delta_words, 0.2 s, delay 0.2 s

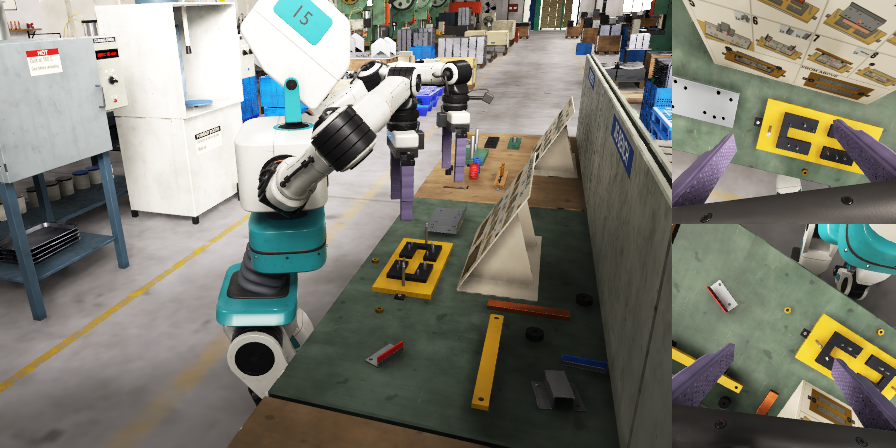R 129 399 1140, 0 100 0, -5 0 100, 128. L 304 419 1458, 0 100 0, 5 0 -100, 128. Base. Camera 668, -1 36 93, 100 3 0

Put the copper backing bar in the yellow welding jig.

R left 1 tipaway 0 L near 1 tipaway 0 B504499513
